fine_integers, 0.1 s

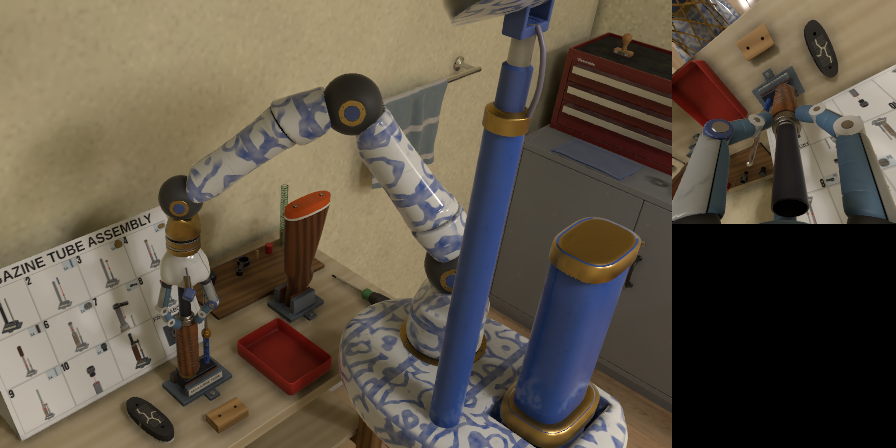R 414 318 188, 0 0 -100, 87 49 0, 33, tips 0 -23 146, 26 8 146, -19 14 146. Base. Camera -488 926 1095, 56 -62 -54, -71 -70 7
41361,31835,18785,15847,27100,49,3309,0,-2259,14593,2641,766,14634,-1868,1433,14633,0,0,0

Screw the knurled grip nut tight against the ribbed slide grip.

41361,31866,18772,8978,30092,55,4337,0,-2778,14596,2805,1383,14633,-2400,1616,14632,-16,5,7
